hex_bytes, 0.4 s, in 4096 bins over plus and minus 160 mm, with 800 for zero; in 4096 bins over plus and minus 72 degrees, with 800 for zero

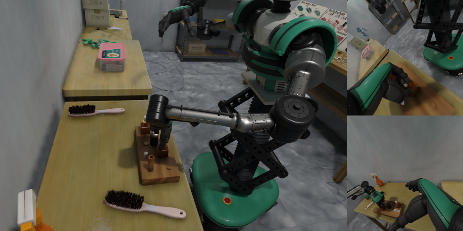R 41 255 941, 10 62 -78, -98 -6 -17, 96, tips 15 -12 123, 21 106 124, 4 106 125, -13 107 122, -28 104 102. L 17 531 611, -1 100 0, -13 0 -99, 17, tips 16 -30 124, 24 -62 125, 6 -63 125, -10 -41 56, -22 -41 51. Camera 614, 6 56 82, 100 -10 0

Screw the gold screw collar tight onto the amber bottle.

7FF7FF7FF8008008000008008008008008008008008008008008008008008008007FF8047FD7FD80284ABE98078448048017BB8028007BF802800800800800800800
